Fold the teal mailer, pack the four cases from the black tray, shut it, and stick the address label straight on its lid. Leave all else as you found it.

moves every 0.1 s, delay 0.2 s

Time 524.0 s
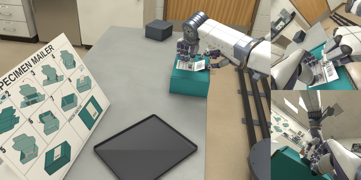C536 R571628477419553524449415514013t515525624i516563625m507543573r490541564l478540558e658644535 L559631481500600500494500400033t515477624i521429625m504430625r487428622l472426609e608589397

R509499497t500498500i500503501r500499501
R512499497l501499501
R514498497t500497500i500504500 Lt498500500m500497501
R518496498 Lt497500500m500497502
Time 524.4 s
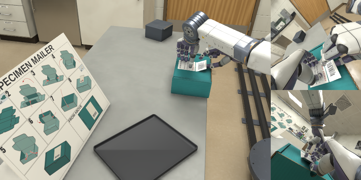C536 R574627477423560523443420516017t515523624i515567626m507543574r490540566l479540559e658644534 L559631481500600500494500400031t517476624i521429625m504430625r487428622l472426609e608589397

R523494500t499497500i499504500
R529490503t499497500 Lt496501500m500496502
R530490510500499499500t500499500i500504500e510505511 L499506499
R525490525499494495500e511501532 L499499499t497502500
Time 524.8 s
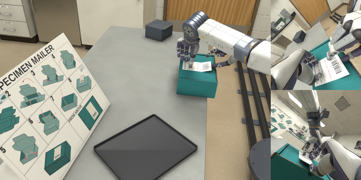C536 R583625477423560523443420516022t515520624i515571626m507543574r490540566l479539559e661646535 L559631481500600501495501400031t515476624i521429625m504430625r487428622l472426609e608589397

R521489541498488492500t500499500i500504500e515497553 L502492498
R519487552497485490500e519490567 L519490496t500502500m500496501
R518487550498485491500e520484568 L535493492t502501500m500501499
R513490531499490495500e514486546 L530501492t502500500
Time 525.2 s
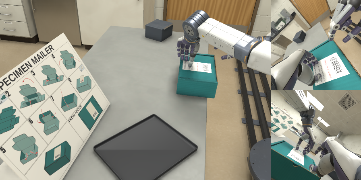C536 R592621491427567511434426509025t515519624i515575626m507543574r490540566l479539559e667646554 L562629481500600500495500400034t513477624i521429625m504426627r487428622l472426609e609588394

R505496512 L513507495m500503499
L501510500
R498501500 L498509501
L500507501
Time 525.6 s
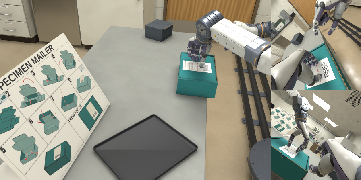C536 R595618499429570504430429503025t515519624i515575626m507543574r490540566l479539559e670642566 L569630479500600500495500400034t515478624i521429625m504429626r487428622l472426609e611589388

L500505499
L500505499
hold
Lm500499500
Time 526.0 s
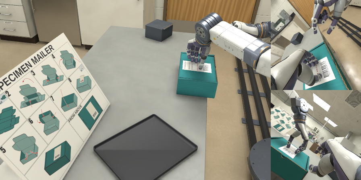C536 R595618499429570504430429504025t515519624i515575626m507543574r490540566l479539559e670642566 L569631479500600501495501400033t514477624i521429625m504430625r487428622l472426609e611590388

hold
Lt501500501m500499501
hold
Lm500499501
R499504497t500503500i500496499 L500502499
R500510491500501501500t500508499i501491498m500500498r500501498l500500499 L500494499
R501514487500502503500t500505500i500495500m499500500r500501500l500500501 L500488499m500498500
R502516485500503504500t501509499i501492499m500500499r500500499l500500499 L499484500500499500500m500499500
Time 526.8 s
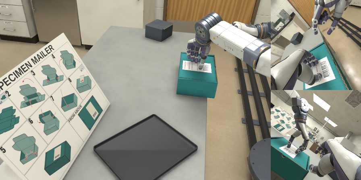C536 R595620497429570504430429504021t515521624i515571625m507543574r490540566l479539559e671643564 L569631479500600500494500400033t515477625i521429625m504429626r487428622l472426609e611590388

R502515485501503504500t500501501i500499501m500500502r500500501l500500501 L499487501500498500500m500500499e498489500
R501516485501503503500 L498490501500497500500t500500499m500501500e499491499
R501516485500502503500t500506499i500494499m500501500r500500499l500500499 L497494500500497500500
R501517485500502503500t500504500i500497500m500501500r500500501l501500500 L498497500
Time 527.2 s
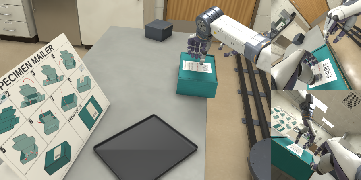C536 R596626491425566508434425506014t515526624i516567625m507543574r490540566l479539560e673647558 L569625479500600500497500400034t515477625i521429625m504428625r487428622l472426609e610586388

R501516485500503503500t500504500i500497500 L499499500500499500500
R501516485501503503500t500502501i500499501r500500501l500500501e501506487 L500500501
R501516485501502503500t500503500i500497500
R501516485501502503500t500504500i500496500
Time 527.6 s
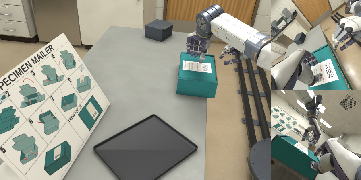C536 R596632485423563511438422508008t516531624i516564625m507544574r490540566l479539560e675650552 L568625479500600500499500400033t515477624i521429625m504429625r487428622l472426609e610586388

R502516485500502503500t499505500i500496500
R502516486500503503500i500496500
R494514485500502503500t499504500i500496500
R481510485500502502500t500504500i500496500
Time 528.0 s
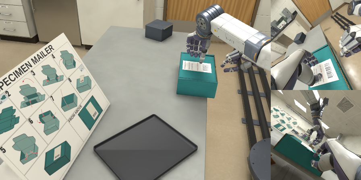C536 R597639479421559514442419510001t515536624i516559625m507544574r490540566l479539560e677652547 L568625479500600500499500400033t515477624i521429625m504429625r487428622l472426609e610586388

R474506489500501501500t500504500i500496500
R478503496t500505500i500495500e486495494
R483501501t500504500i501495500
R485500503t501508497i501492497m500500499r500500499l500500499
